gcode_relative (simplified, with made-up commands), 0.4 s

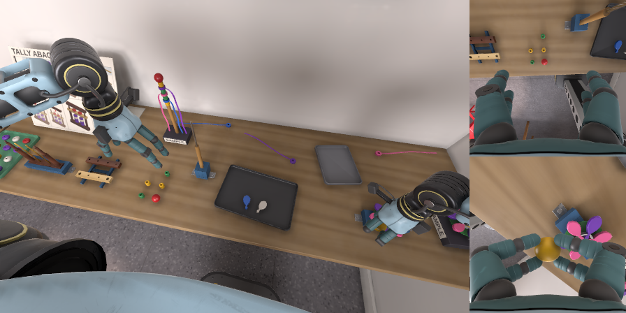R 380 -325 66, 0 0 -100, 78 -62 0, 16, tips 19 -17 108, 19 16 108, -19 16 107, -19 -15 108. L 347 323 244, 0 0 -100, 0 -100 0, 112, tips 19 66 131, 19 -66 131, -19 -66 131, -19 66 131. Base. Camera 122 18 645, 56 14 -82, 24 -97 0

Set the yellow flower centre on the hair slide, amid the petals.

T1 G91 G1 X30.5 Y-38.0 Z-8.0 A0.0 B0.3 C8.0 S13.6
T2 G91 G1 X0.2 Y-0.3 Z0.0
